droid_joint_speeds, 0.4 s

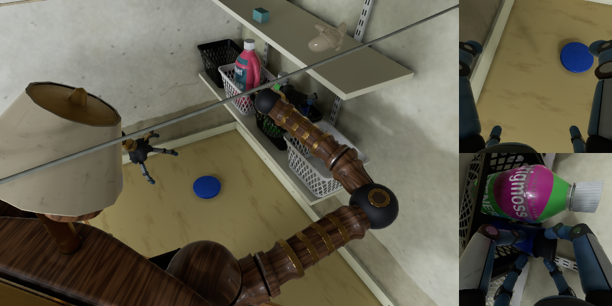R joints 53 103 -78 108 -131 82 -58, 865 -324 684, 80 -29 -52, 11 -79 60, 62, tips 0 -39 176, 42 -4 177, -4 42 177, -36 0 175. L joints 57 61 -85 79 -110 54 -60, 868 339 187, 48 -33 -81, 10 -90 43, 195, tips 0 129 166, 129 0 166, 0 -129 166, -129 0 166. Torso joints 524. Camera -179 -361 1395, 69 20 -69, 30 -95 2

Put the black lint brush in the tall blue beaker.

[0.00, 0.00, 0.00, 0.00, 0.00, 0.00, 0.00, 0.57, 0.000, -0.033, 0.008, 0.041, 0.000, 0.012, 0.001, 0.038, 0.011, -0.038, 0.000, 0.012, 0.00, 0.00, 0.00, 0.00, 0.00, 0.00, 0.00, 0.00, 0.000, 0.000, 0.000, 0.000, 0.000, 0.000, 0.000, 0.000, 0.000, 0.000, 0.000, 0.000, 0.000]
